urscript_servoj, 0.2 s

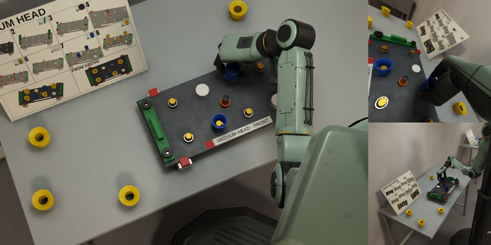R joints -22 8 94 36 -90 -70, 453 282 959, -1 0 -100, -10 99 1, 19, tips 20 29 149, 21 79 150, 8 54 76, -13 52 68. Torso joints 837. Base. Camera -149 164 2245, 30 13 -94, 41 -91 1
servoj([-0.3789, 0.1405, 1.6404, 0.6232, -1.5777, -1.2199])
rq_move(213)
set_thumb([0.020, 0.029, 0.149])
set_index([0.021, 0.079, 0.150])
set_middle([0.008, 0.054, 0.076])
set_ring([-0.013, 0.052, 0.068])
set_torso([0.837])
set_base([0.000, 0.000, 0.0000])

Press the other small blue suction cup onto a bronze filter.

servoj([-0.3770, 0.1411, 1.6264, 0.6163, -1.5648, -1.2319])
rq_move(248)
set_thumb([0.024, 0.055, 0.141])
set_index([0.024, 0.055, 0.142])
set_base([0.000, 0.000, -0.0003])
